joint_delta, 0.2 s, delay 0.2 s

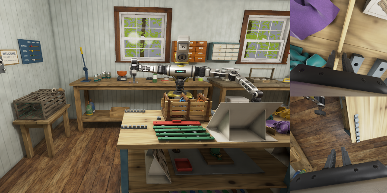R joints 108 84 -88 105 -83 108 -87, 359 -430 1092, 0 0 -100, 94 34 0, 19. L joints 89 76 -122 50 -67 65 -11, 358 658 856, 0 0 -100, 34 -94 0, 22. Torso joints 437. Base. Camera 1836 138 1403, -92 -28 -28, -30 96 1

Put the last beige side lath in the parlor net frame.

L499500500499500499500478 B500500500
